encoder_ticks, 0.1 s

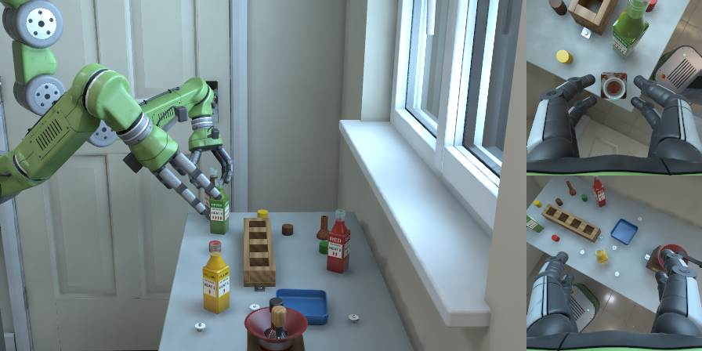R joints 3 -4 55 82 76 -130 104, 581 -102 303, 43 45 -78, 71 -70 -1, 126, tips 18 -74 147, 18 74 147, -18 74 147, -18 -74 147. L joints 52 0 42 64 78 -139 51, 421 469 109, 27 -31 -91, -75 -67 0, 54, tips 18 35 147, 18 -35 147, -18 -35 147, -18 35 147. Torso joints 757. Base. Camera 1005 -1178 719, -24 92 -32, 97 26 1
2080,2008,2674,2977,2916,563,3228,126,18,-74,147,18,74,147,-18,74,147,-18,-74,147,2639,2044,2521,2782,2939,464,2625,54,18,35,147,18,-35,147,-18,-35,147,-18,35,147,757,0,0,2048

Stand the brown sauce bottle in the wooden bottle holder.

2080,2007,2674,2977,2916,563,3228,126,18,-74,147,18,74,147,-18,74,147,-18,-74,147,2628,2050,2484,2790,2901,514,2589,54,18,35,147,18,-35,147,-18,-35,147,-18,35,147,757,0,0,2048
